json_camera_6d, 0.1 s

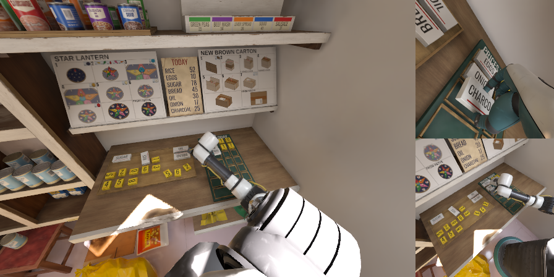R 24 80 834, 30 66 69, -27 -63 73, 25, tips 15 19 124, 15 73 125, 6 45 63, -10 43 56, -22 42 51. Base. Head -45 40. Camera 660, 0 -76 -65
{"arm": {"position": [0.024, 0.080, 0.834], "rotation": [-0.913, 0.407, 0.013, -0.272, -0.633, 0.725], "gripper": 0.025, "thumb": [0.015, 0.019, 0.124], "index": [0.015, 0.073, 0.125], "middle": [0.006, 0.045, 0.063], "ring": [-0.010, 0.043, 0.056], "little": [-0.022, 0.042, 0.051]}, "base": [0.000, 0.000, 0.000], "head": [-0.785, 0.699]}

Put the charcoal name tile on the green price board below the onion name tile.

{"arm": {"position": [0.032, 0.079, 0.835], "rotation": [-0.922, 0.382, 0.057, -0.219, -0.638, 0.738], "gripper": 0.010, "thumb": [0.016, 0.031, 0.122], "index": [0.016, 0.063, 0.123], "middle": [0.006, 0.045, 0.063], "ring": [-0.010, 0.042, 0.057], "little": [-0.022, 0.042, 0.051]}, "base": [0.000, 0.000, 0.000], "head": [-0.784, 0.699]}
